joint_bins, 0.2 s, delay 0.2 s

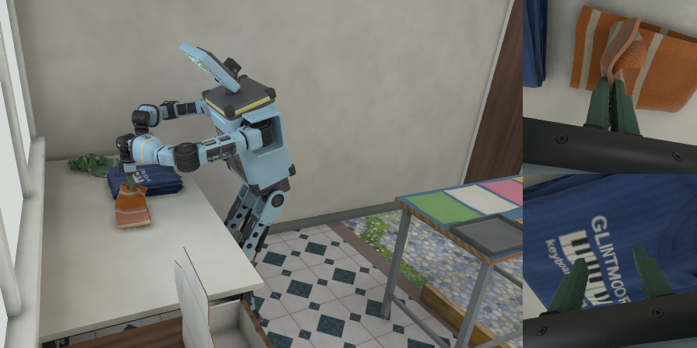R joints 83 52 -64 111 76 -100 -34, 453 -264 944, 0 0 -100, -100 1 0, 50. L joints 97 7 -81 64 76 -91 53, 565 20 923, -1 -1 -100, 5 100 -1, 5. Torso joints 460. Base. Camera 806 1793 1769, -41 -82 -40, -90 43 6

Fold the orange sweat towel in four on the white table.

128 128 128 128 128 128 128 117 123 118 125 115 123 132 126 0 128 128 128 128
